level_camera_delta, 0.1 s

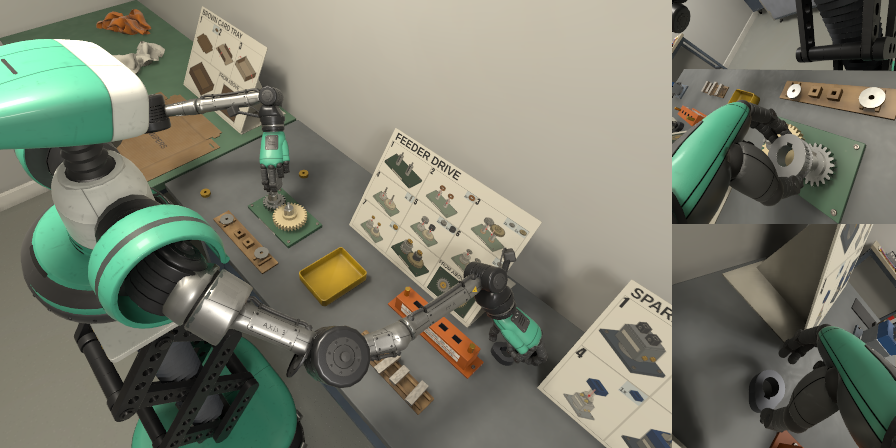R 376 891 438, 0 100 -1, 83 -1 -56, 66, tips 15 6 124, 23 87 125, 6 87 125, -10 41 66, -21 39 60. L -179 826 898, 2 100 0, -2 0 100, 42, tips 15 -18 124, 24 -75 125, 5 -74 125, -10 -42 56, -22 -42 51. Base. Camera 938, 0 75 67, 100 0 0

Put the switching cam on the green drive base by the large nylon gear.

R500501500500500500501t500501500i500500500m500500500l500500500 L497499499500503501486t503466489i498518495m500519494r500501501l500500500 B500500500
